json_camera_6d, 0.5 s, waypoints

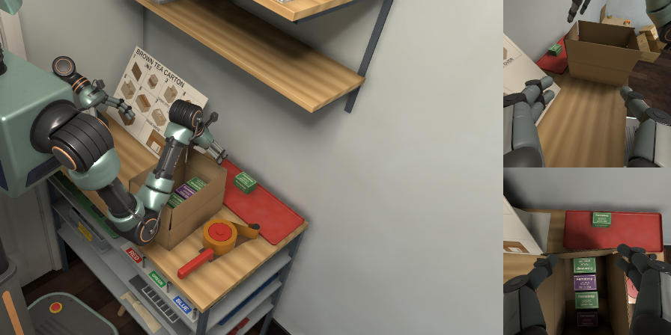R -135 -53 1440, 18 38 91, 78 51 -36, 87, tips 0 -53 145, 12 52 147, -12 52 146. L -433 -145 1486, 69 71 14, -44 56 -71, 99, tips 0 59 146, 12 -58 147, -12 -58 147. Base. Camera 1178, 16 -73 -67
{"right": {"position": [-0.135, -0.053, 1.440], "rotation": [0.599, -0.773, 0.209, 0.781, 0.507, -0.364], "gripper": 0.087, "thumb": [0.000, -0.053, 0.145], "index": [0.012, 0.052, 0.147], "middle": [-0.012, 0.052, 0.146]}, "left": {"position": [-0.433, -0.145, 1.486], "rotation": [0.578, -0.428, -0.695, -0.436, 0.557, -0.706], "gripper": 0.099, "thumb": [0.000, 0.059, 0.146], "index": [0.012, -0.058, 0.147], "middle": [-0.012, -0.058, 0.147]}, "base": [0.000, 0.000, 0.000]}

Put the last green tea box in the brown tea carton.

{"right": {"position": [-0.048, -0.053, 1.520], "rotation": [0.638, -0.713, 0.291, 0.761, 0.525, -0.382], "gripper": 0.087, "thumb": [0.000, -0.053, 0.145], "index": [0.012, 0.051, 0.147], "middle": [-0.012, 0.051, 0.146]}, "left": {"position": [-0.432, -0.145, 1.487], "rotation": [0.578, -0.429, -0.694, -0.436, 0.556, -0.707], "gripper": 0.100, "thumb": [0.000, 0.060, 0.145], "index": [0.012, -0.058, 0.147], "middle": [-0.012, -0.058, 0.147]}, "base": [0.000, 0.000, 0.000]}
